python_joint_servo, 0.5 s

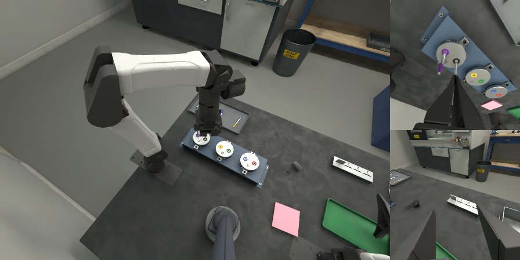R joints -65 3 143 61 18 54, 283 -368 128, 80 53 -27, 58 -80 14, 75. L joints 36 -14 117 83 76 -112, 221 180 115, -22 -14 -97, 53 -85 0, 4. Camera -99 36 633, 48 28 -83, 51 -86 0
right.servo_j([-1.131, 0.060, 2.493, 1.056, 0.308, 0.939])
right.gripper.move(0.075)
left.servo_j([0.635, -0.238, 2.035, 1.446, 1.328, -1.957])
left.gripper.move(0.004)

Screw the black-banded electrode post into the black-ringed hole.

left.servo_j([0.634, -0.238, 2.035, 1.447, 1.328, -1.964])
left.gripper.move(0.019)
